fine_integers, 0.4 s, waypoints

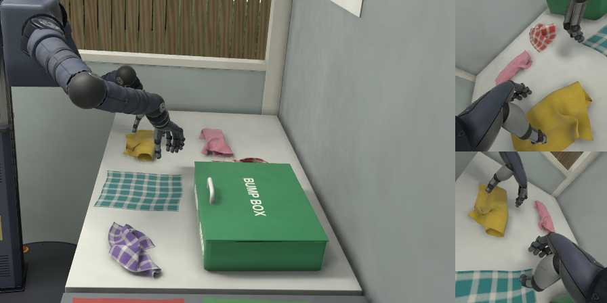R 441 -221 83, 0 1 -100, 63 78 0, 52, tips 15 13 124, 21 80 126, 4 80 125, -13 81 121, -27 83 109. L 415 6 66, -9 2 -100, -98 15 9, 90, tips 15 5 124, 21 -99 125, 4 -99 125, -13 -99 122, -28 -99 105. Base. Camera 187 -1924 832, 25 89 -39, 97 -23 8
44114,-22093,8322,-10513,-29560,-63,5187,1488,1336,12411,2095,8029,12555,372,8017,12514,-1256,8077,12121,-2732,8256,10912,41512,601,6629,20070,-23451,-1087,8960,1485,550,12439,2108,-9910,12504,420,-9910,12497,-1254,-9932,12184,-2809,-9913,10484,0,0,0

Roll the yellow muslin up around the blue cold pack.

44125,-22075,8312,-10513,-29560,-63,5159,1492,1317,12411,2093,8041,12554,374,8023,12510,-1253,8116,12119,-2743,8270,10911,41393,610,4562,20068,-23450,-1080,8987,1495,586,12418,2101,-9877,12501,426,-9931,12496,-1248,-9929,12175,-2812,-9929,10476,1,2,5
